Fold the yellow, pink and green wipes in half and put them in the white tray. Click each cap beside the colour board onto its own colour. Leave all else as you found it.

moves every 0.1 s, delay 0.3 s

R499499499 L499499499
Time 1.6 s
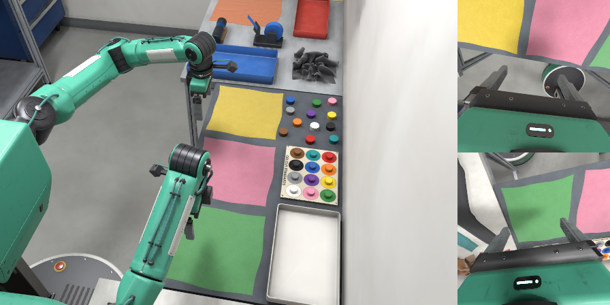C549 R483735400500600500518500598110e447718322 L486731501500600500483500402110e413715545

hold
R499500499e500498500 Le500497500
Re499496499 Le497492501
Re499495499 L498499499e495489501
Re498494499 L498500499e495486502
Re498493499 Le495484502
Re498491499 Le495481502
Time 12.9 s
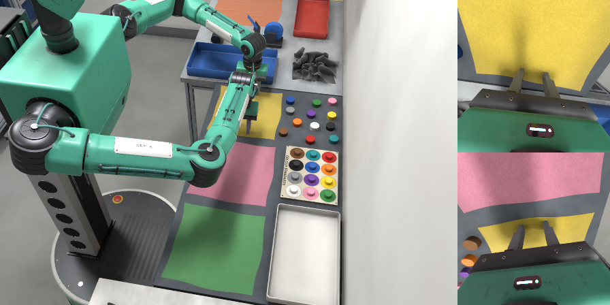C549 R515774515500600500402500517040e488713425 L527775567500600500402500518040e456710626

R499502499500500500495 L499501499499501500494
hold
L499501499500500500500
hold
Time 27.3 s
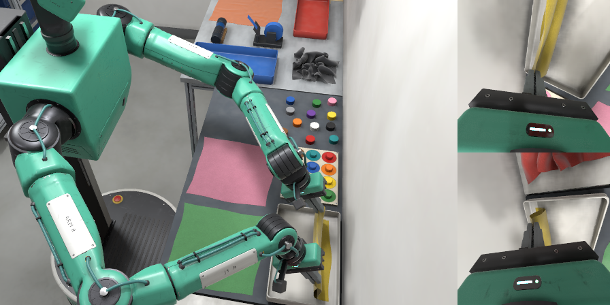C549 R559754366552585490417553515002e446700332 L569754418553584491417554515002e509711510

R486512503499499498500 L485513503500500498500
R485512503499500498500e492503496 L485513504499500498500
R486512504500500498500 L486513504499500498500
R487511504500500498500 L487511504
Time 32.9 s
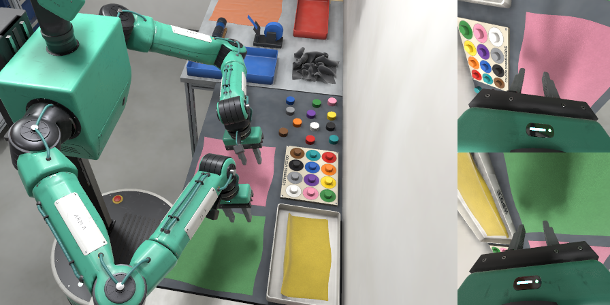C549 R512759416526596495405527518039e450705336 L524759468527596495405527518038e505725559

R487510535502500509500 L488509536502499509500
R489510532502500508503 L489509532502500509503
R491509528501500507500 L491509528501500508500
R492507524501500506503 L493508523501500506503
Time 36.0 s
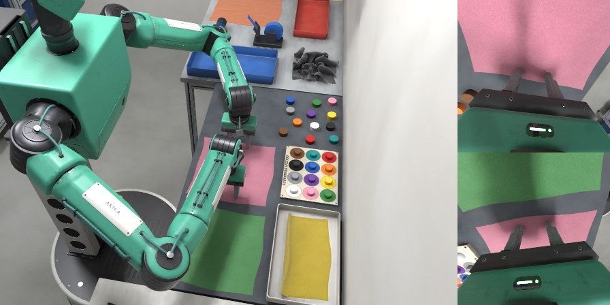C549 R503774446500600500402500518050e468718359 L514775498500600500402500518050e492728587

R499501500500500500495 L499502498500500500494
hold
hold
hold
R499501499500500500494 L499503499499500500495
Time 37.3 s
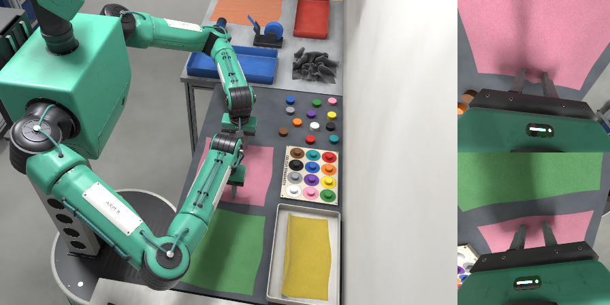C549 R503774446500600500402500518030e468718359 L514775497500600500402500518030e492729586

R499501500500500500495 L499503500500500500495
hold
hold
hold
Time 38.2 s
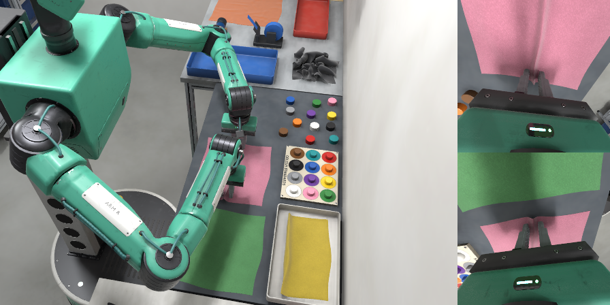C549 R503775446500600500402500518019e468718359 L514775497500600500402500518020e492729586

hold
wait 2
R499501500500500500495 L499502500500500500494
hold
hold
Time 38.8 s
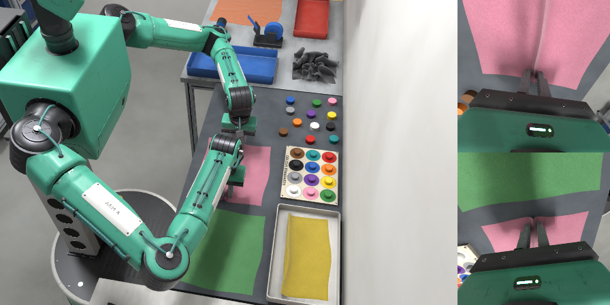C549 R503775446500600500402500518015e468718359 L514775497500600500402500518015e492729586

hold
R499501500500500500497 L499503500500500500497
Le501498500
L499502500500500500504
hold
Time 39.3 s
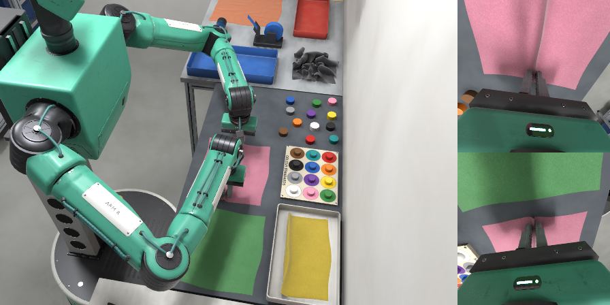C549 R503775446500600500402500518010e468718359 L514775497500600500402500518009e492729586

hold
R499501500500500500495 L498503500500500500495
hold
hold
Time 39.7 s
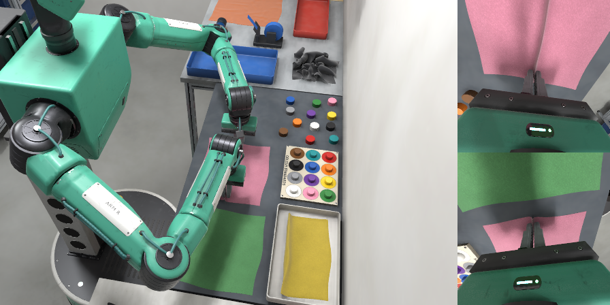C549 R503775446500600500402500518004e468718359 L515775497500600500402500518005e492728586

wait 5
R499496500 L498498500
R499491500 L498493500
R499486499 L499487501
R499482499 L499482501
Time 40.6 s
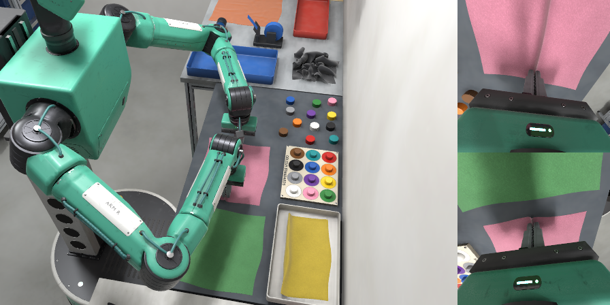C549 R503775446500600500402500518002e468718359 L515775497501600500402501518002e492728586

R499478500 L499478500
R499476500 L499476500
R499474500e505485499 L499474500
R499473500 L499473500
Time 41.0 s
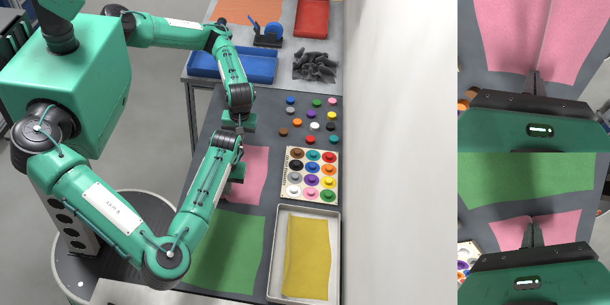C549 R503770446500600500402500518002e469716358 L514771497500600500402500518002e493726586

R499472500 L499472500e510481499
R499472500 L499472500e511475501
R499471500 L499472500e511470501
R499472500 L498472500e510470501
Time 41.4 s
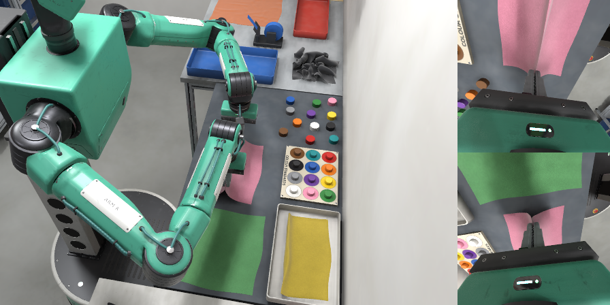C549 R503758446500600500402500518002e471709358 L514759497500600500402500518002e497720586

R499474500 L499473500e508476500
R499475500 L499475501e506478500
R499477500 L499478500e506476499
R499480499e503482499 L499480500e505480498
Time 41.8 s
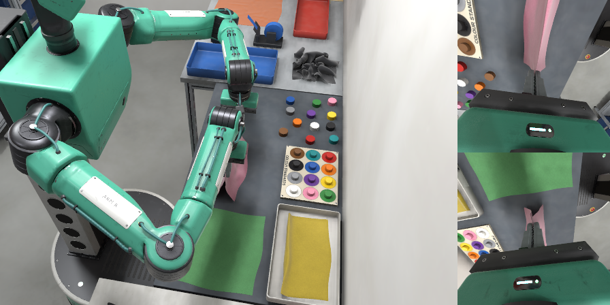C549 R503747446500600500402500518002e473705358 L514749497500600500402500518002e500710587

R499484499e502479497 L499484500
R500487499e501482497 L499487500
R501493497e499491496 L501493498
R503497494500500499500e497495494 L503497494501500499500
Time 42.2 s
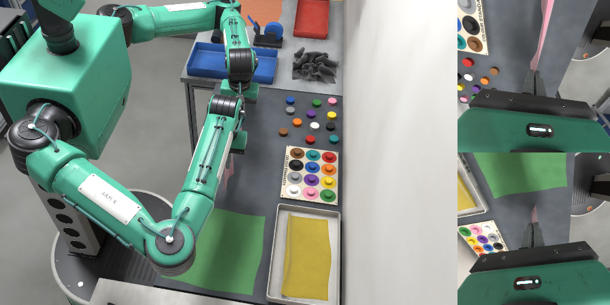C549 R503738446500600500402500518002e474699358 L514739497500600500402500518002e502701587

R506500489500500498500 L506499489501500498500
R508500485 L508499485500500498500
R510499482500500498500 L510499482499501497500
R512499480499500497500 L512499480499500497500
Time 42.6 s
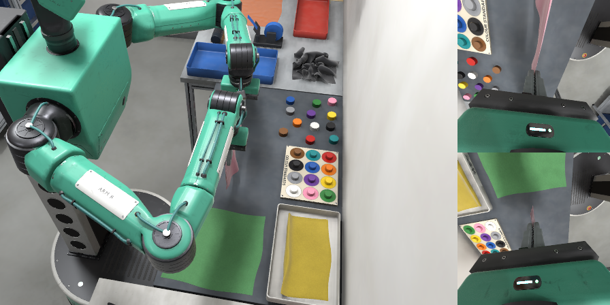C549 R504735444501600500402501518002e473693356 L515736496501600500402501518002e504699584

R515499476499500496500 L515498477499500496500
R517499474499500496500 L517498474499500496500
R519499471499500495500 L518499472500500495500
R520499470499500495500 L519499470500500495500
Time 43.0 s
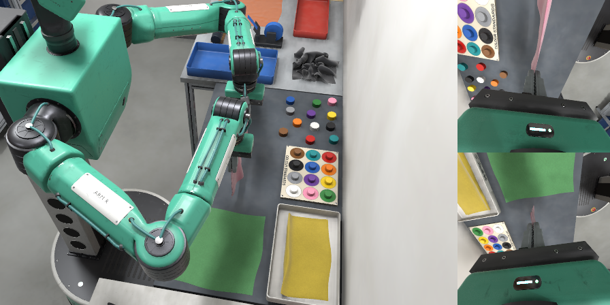C549 R508735438503600500402503518002e470693352 L520736489504600499402504518002e506700579

R521498469499500495500 L521498469499500495500
R522499467499500495500 L522498468498500495500
R523499467499500494500 L523499467498500494500
R524499466499500494500 L523499466499500494500
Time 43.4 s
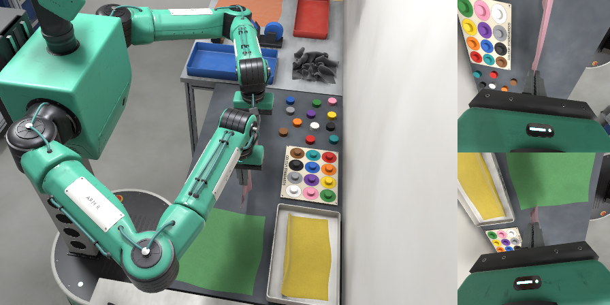C549 R516735426509600498402510518002e465692346 L527736477509600499402509518002e511699568

R525499466498500494500 L524499466499500494500
R525499466498500494500 L525499466499500494500
R525499466499500494500 L525498466498500494500
R525499467499500495500 L525498467498500494500
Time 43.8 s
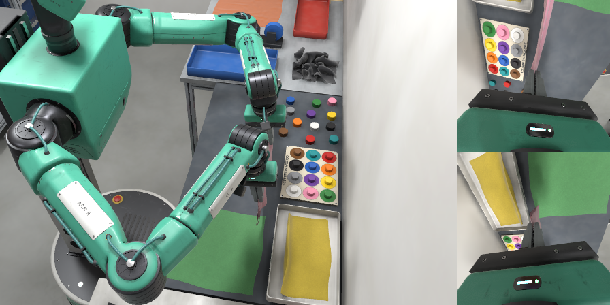C549 R526735412517599497403517518002e459692341 L537736463516599497403516518002e514698554

R525500468499500494500 L525499467499500494500e502492466
R525500469499500494500 L525500468499500494500
R524500470499500494500 L524499470498500494500
R524499471499500495500 L523499471498500494500e497503468
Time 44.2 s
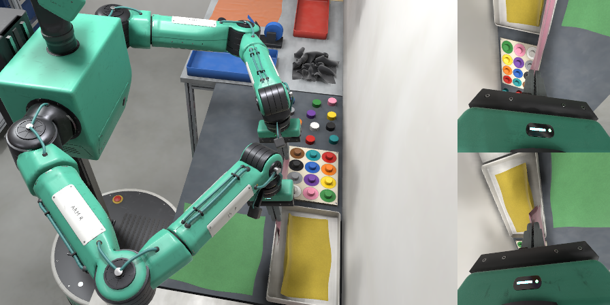C549 R538735395525597496405525517002e454693336 L549736447524597496405525517002e516695537

R522499473498500495500 L523499473499500494500e495505468
R521499475498500495500 L521500474499500495500e495501468
R520500477499500495500 L520500477499500495500
R519500479499500495500 L519499478498500495500
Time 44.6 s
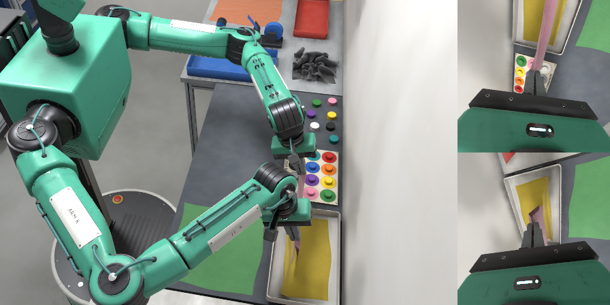C549 R549735382532595495407532517002e453693335 L560736434531595495407532517002e515695523

R516499481499500496500 L517499481498500495500
R514499484499500497500 L514499484499500496500
R512499486499501497500 L512499487499500497500
R510499489500501497500 L510499488499500497500
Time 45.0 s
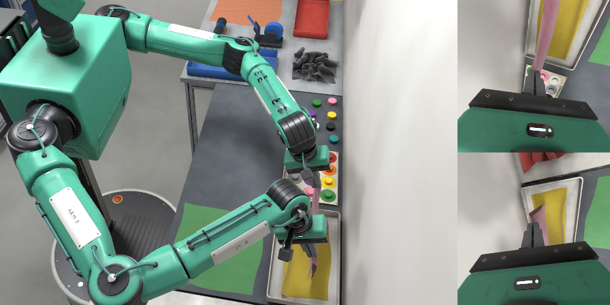C549 R558736372538592493409538516002e453694335 L568736424537593494409538516002e513694512

R507499492500500498500 L507499492
R505499495 L504499495
R502499499499500499500 L502499498
hold
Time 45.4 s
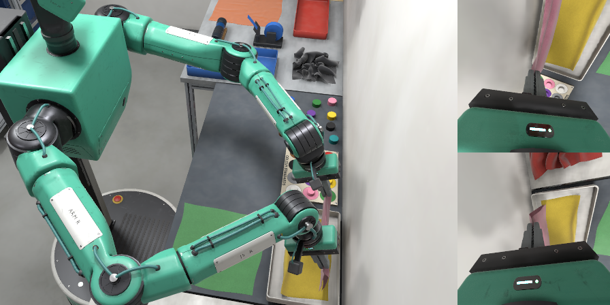C549 R563736366541591493410541517002e453694336 L573737418541591493410541516002e511693505

L499498502500500499500
hold
hold
hold
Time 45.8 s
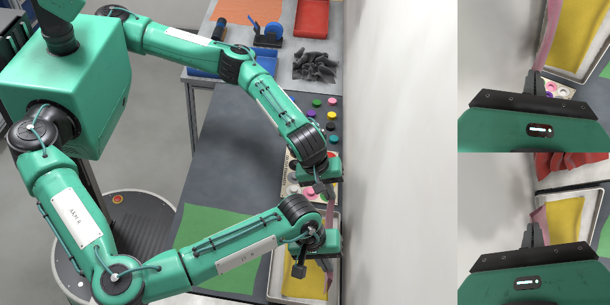C549 R564736365541591492411542516002e453694336 L574737416541591493411542516002e510693504

hold
L499499502
L498499503
hold
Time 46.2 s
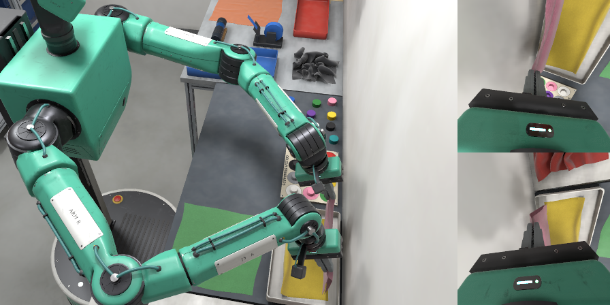C549 R564736365541591492411542516002e453694336 L574737417542591493411542516002e510693504

hold
hold
hold
hold
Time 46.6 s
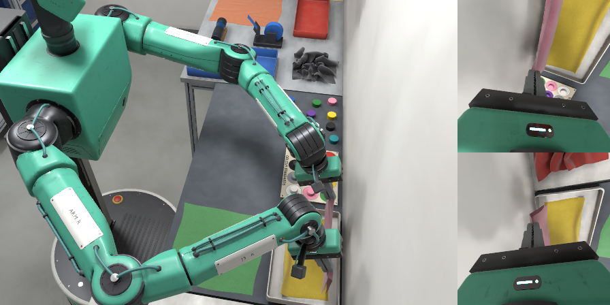C549 R564736365541591492411542516002e453694336 L574737417542591493411542516002e510693505

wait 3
R500500501500500499500 L500500501
R501502501500500498500 L500502501499500498500
R501506500500500498500 L501506501
R501508500500500498500 L502508501499501498500
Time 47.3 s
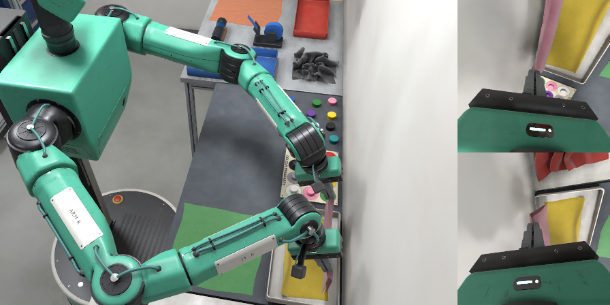C549 R564736365542591492411542516002e453694336 L574737417542591493411542516002e510693504

R502509501499500498500 L502510500500501498500
R502510501499500498500 L501511501500500498500
R501511501499500498500 L500511501499499498500
R500510501500500498500 L500510501499500498500
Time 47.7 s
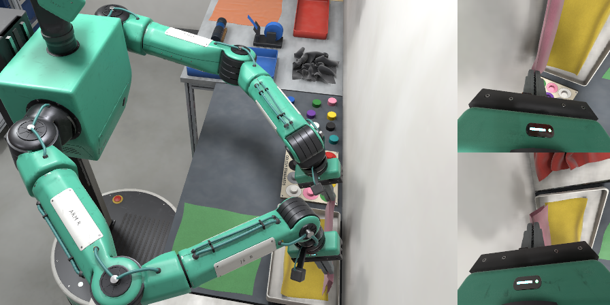C549 R565740365544590492412545516002e453696336 L575740417544589492412545516002e510695505

R498508501500500497500 L498508502500500498500
R496506502 L496507502500500497500
R492506503499500498500 L492506502499500497500
R490505503499500497500 L489506503499500498500e501504507
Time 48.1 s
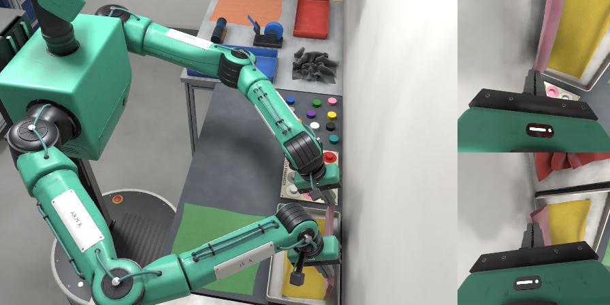C549 R565744365546589492413547516002e452698336 L576744417546588492413547516002e510697505

R488506503 L489506504499500498500
R488507503500500498500 L488506503500500498500
R489508503500500497500 L488508503500500497500
R489508502499500496500 L489508503499500497500
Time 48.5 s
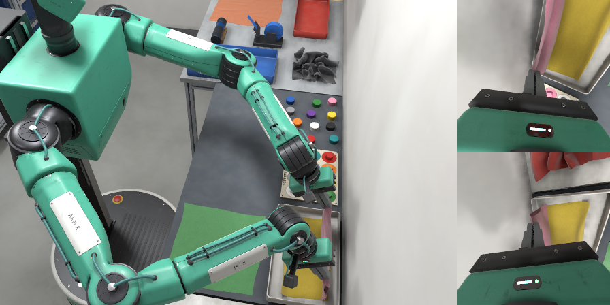C549 R562747365550586491415550516002e448700333 L573748417549587491415550515002e511700509

R488509503499500497500 L488510504499500497500
R487510504499500497500 L487510504499500497500
R486510503499500496500 L486511504499500496500
R485511503499499496500 L486511504500500496500
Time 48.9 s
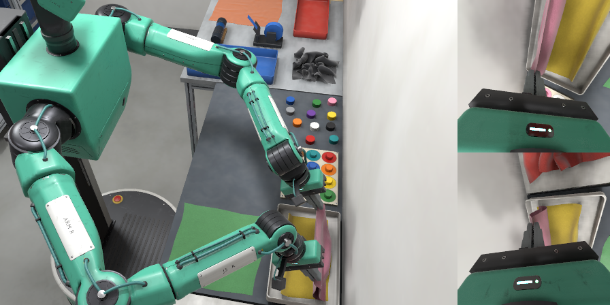C549 R558751366553584490417554515002e443703331 L568751418553584490417554515002e511703513

R485511503500499497500 L486512503500500497500
R485512503500500497500 L486511503499500497500
R486511503499500496500 L486511504499500496500
R486511504499500496500 L486512504499500496500
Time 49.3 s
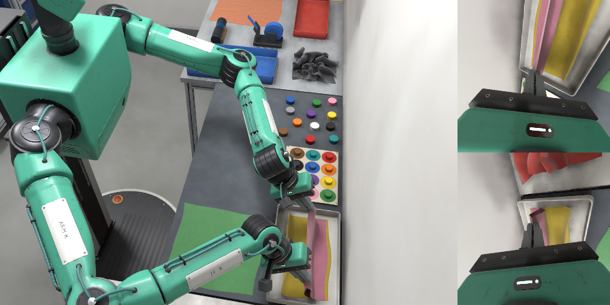C549 R553755367557582490420558514002e439704329 L563756419557582490420558515002e511706515

R487510503499500497500 L487511504500500497500
R488510502499500497500e492502497 L487510503500500497500e499505502
R489508503499500496500 L488509503499500496500
R490507503499500496500 L490508503499500496500
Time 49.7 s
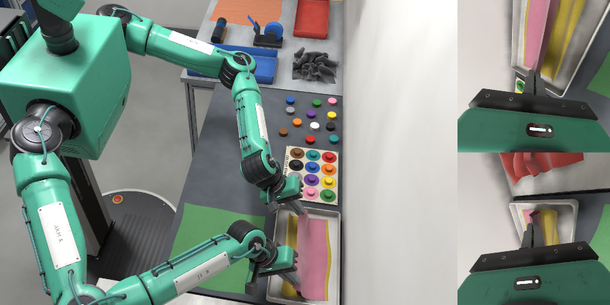C549 R547761368561578489423562514002e432707326 L557762420561578489423562514002e511710518

R491506502499500497500 L491507503499500497500
R493505502500500497500 L493505502499500497500
R495503502500500496500 L496502502500500497500
R496501501499500497500 L497501502500500497500
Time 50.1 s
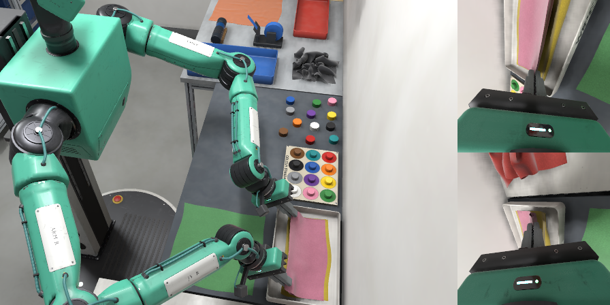C549 R543765369564576488426566513002e430708325 L553765421564576488426566514002e511712519

R498499501499500498500
hold
L500499501500500499500
hold
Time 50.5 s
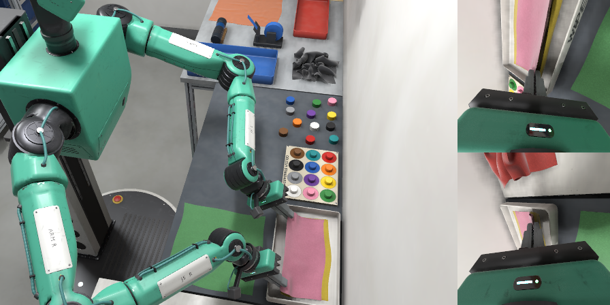C549 R541767369568573488429569513002e427710325 L551767421567573488428569513002e510713520

L499499501
hold
R499499501500500500510 L499499501499500500510
R499499501500500500508 L499499501499500500508
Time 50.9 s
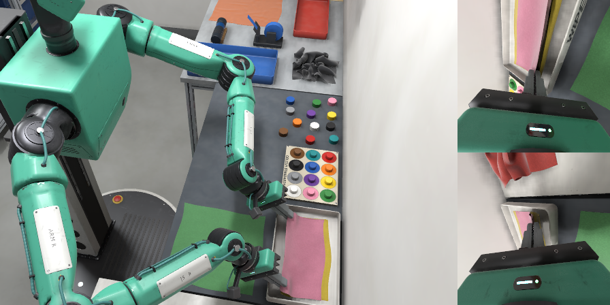C549 R541767369568572488429569513002e427710325 L551767421568572488429569513002e510714520

hold
hold
R499499501500500500505 L499499501500500500505
hold
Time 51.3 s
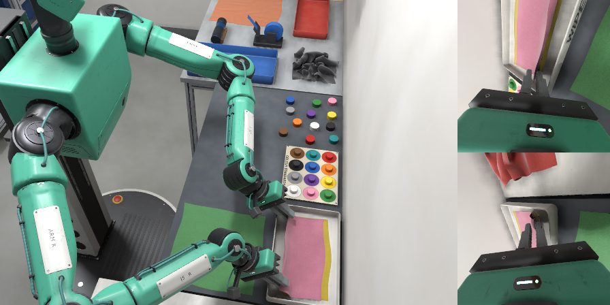C549 R541767369568572488429569513010e427710325 L551767421568572487429569513010e510714520

hold
hold
hold
hold
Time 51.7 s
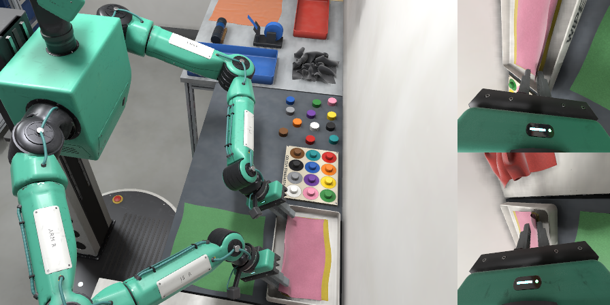C549 R541767369568572488429569513015e427710324 L551767421568572487429569513015e510714520

R499498501 L499498501
R497494501 L496495502
R493490502 L493491503
R489487503 L490487503
R488485503 L488484503
R487483503 L486483503
R487484503 L487484504
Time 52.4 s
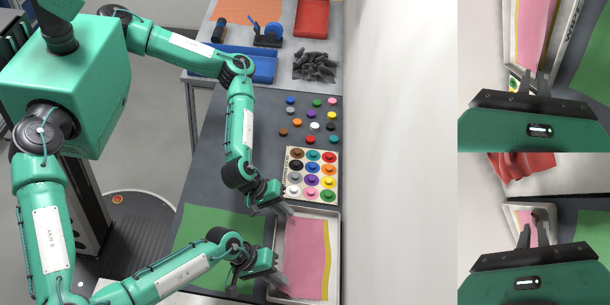C549 R538764370568572488429569513015e425708323 L549765422568572487429569513015e511713521

R489486503 L489486503
R492489503 L491489503
R495493502 L495494502
hold
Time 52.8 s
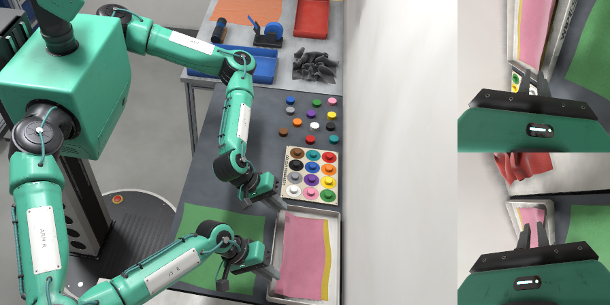C549 R534759371568572488429569513015e422706322 L544759423568572487429569513015e511711522

hold
hold
hold
hold
R492499502500500502504 L492499502501500503505
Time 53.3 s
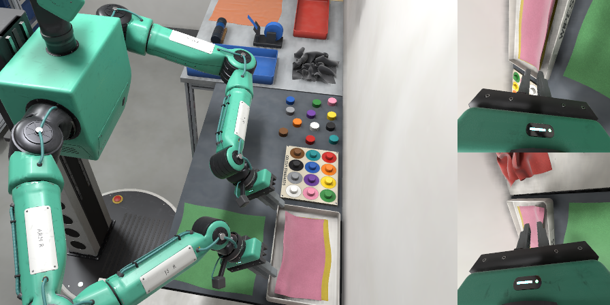C549 R532757371568572488429569513015e421705321 L543757423568572487429569513015e512710522

R485499503501500505509 L485499502502500506509e500498496
R478499503501500509500 L479500503502500509500e500498497
R474500503502500511504 L475501504502500511504
R471502504502500513500 L471502504502500513500
R468503505502500515505 L468503504502500514505
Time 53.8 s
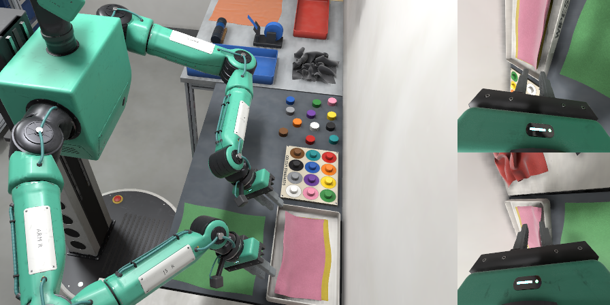C549 R529757371566575489427567513024e420704321 L540757423565575488426566514024e512710522

R466505505503500517500 L466505504503500516500
R465506505503500517504 L467507505503500517504
R466507504503500518500 L467508505503500518500
R467508504503500518504 L468510504503500517504
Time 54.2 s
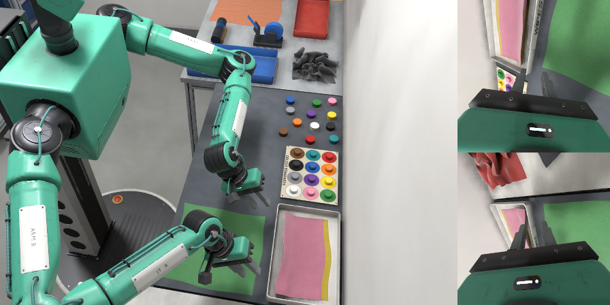C549 R516758373548587491414549515033e416701319 L527758425548587491414549516033e511712521

R469510504503500517500 L470510504503500516500
R472511504503500516505e503497500 L474511503503499516505
R475511503502501514500 L477510503503499514500
R479509502502501513504 L480510503502500513504
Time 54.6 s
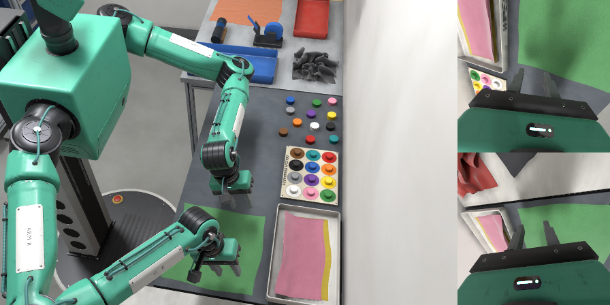C549 R504761374528596495406528517041e415700319 L515762426528596495406528518041e509716520

R483508502502500511500 L484508502502500510500e497506498
R488506502501499508500 L488507502502500507500
R493506502500500504500 L493506501501500504500
R497506501 L497506501
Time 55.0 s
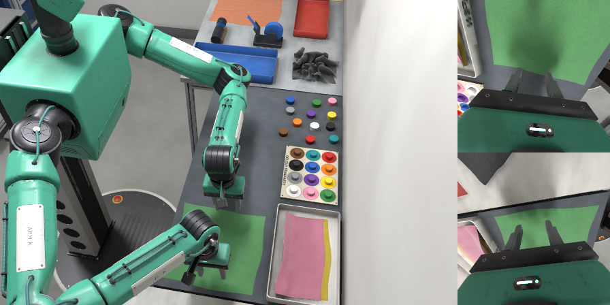C549 R493766375508600499402508518050e416699319 L505767427507600499402507518050e507722519

R499507501 L499507501
R499508501 L500508502
R499509501 L500509501
R499510501 L499510501
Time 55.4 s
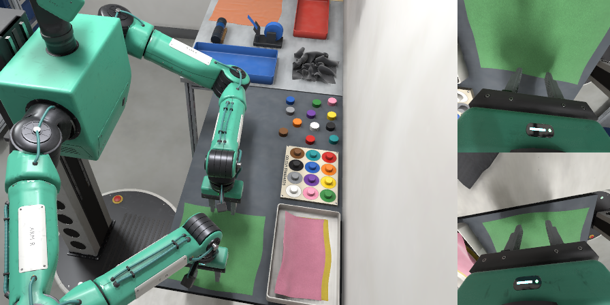C549 R490769375500600500402500518050e416700319 L502770427500600500402500518050e506724519

R500508501 L499508501
R500506501 L499506501
hold
hold
